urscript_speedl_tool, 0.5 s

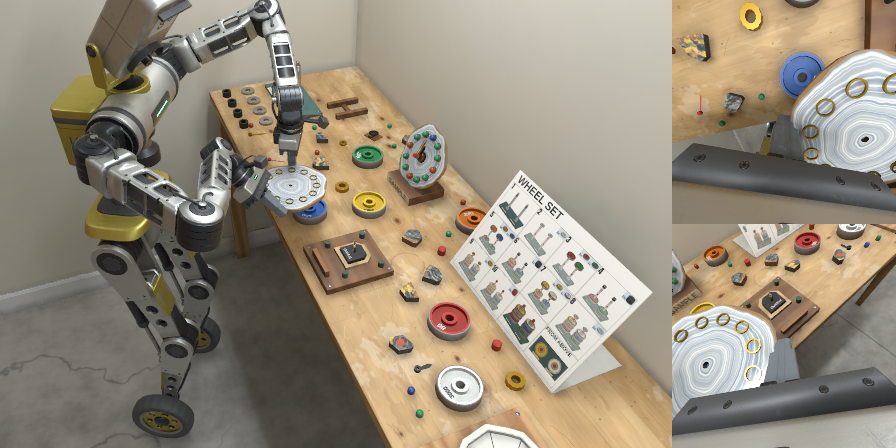R -115 929 1088, 70 70 -16, -17 -5 -98, 0. L -99 935 1290, 0 100 5, -9 5 -99, 0. Base. Camera 1088, 1 66 75, 100 -2 0

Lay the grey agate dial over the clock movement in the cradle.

speedl(in_tool([0.000, 0.000, 0.000, 0.00, 0.00, 0.00]), a=5) # right
rq_move(253) # right
speedl(in_tool([0.000, 0.000, 0.000, 0.00, 0.00, 0.00]), a=5) # left
rq_move(255) # left
set_base([0.035, 0.000, 0.000])
